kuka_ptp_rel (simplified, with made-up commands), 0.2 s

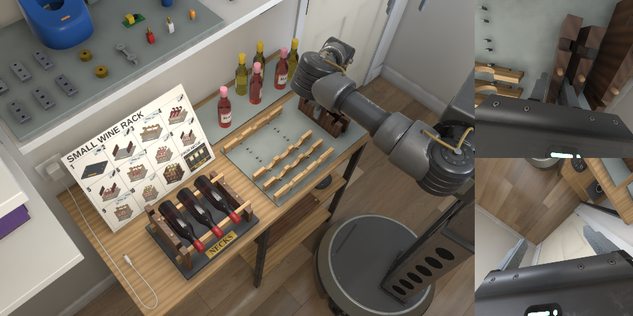R joints 142 54 -141 119 -71 21 -172, 431 -420 291, 0 0 -100, 68 74 0, 110. L joints 90 -5 -115 85 -65 3 -9, 481 -13 65, 0 0 -100, -17 -99 0, 28. Torso joints 874. Base. Camera 135 903 1216, 34 -42 -84, -78 -62 0

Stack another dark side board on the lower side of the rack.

L: PTP_REL {A1 -0.04, A2 -0.05, A3 0.00, A4 0.00, A5 -0.03, A6 0.01, A7 0.03}
L: GRIP(0.0)
